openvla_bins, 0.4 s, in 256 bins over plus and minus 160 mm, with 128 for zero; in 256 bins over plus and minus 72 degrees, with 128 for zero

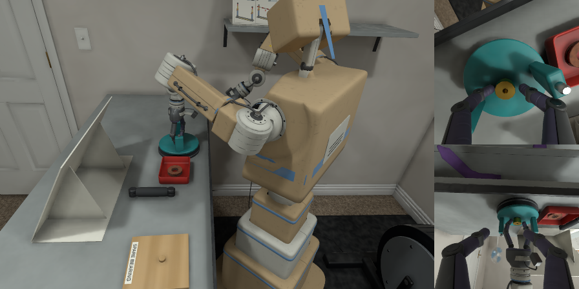R -14 -127 1133, -73 59 34, 4 54 -84, 60, tips 0 -38 146, 0 38 147. L -164 -29 1132, -4 84 54, -29 51 -81, 43, tips 0 30 146, 0 -29 147. Base. Camera 653, 4 -84 -54

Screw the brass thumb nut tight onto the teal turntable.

128 128 128 128 128 128 122 128 128 128 128 128 128 129 128 128 130 80 97 61 128 124 128 128 131 127 128 128 128
